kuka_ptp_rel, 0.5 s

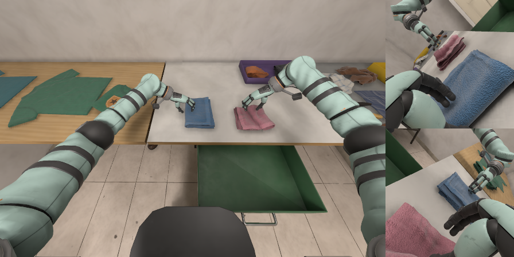R joints 63 55 -38 67 136 -101 -40, 573 -271 903, 0 0 -100, 2 100 0, 39, tips 13 13 104, 18 65 105, 3 65 105. L joints 69 24 -40 48 125 -80 -49, 610 28 851, 0 -27 -96, -2 96 -27, 39, tips 13 -13 104, 18 -65 105, 3 -65 105. Torso joints 215. Base. Head 0 45. Camera 158 -1 1327, 58 0 -81, 0 -100 0

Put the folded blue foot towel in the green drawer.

R: GRIP(39.4)
L: PTP_REL {A1 -0.49, A2 -0.85, A3 0.24, A4 -1.53, A5 -0.34, A6 0.28, A7 -1.65}
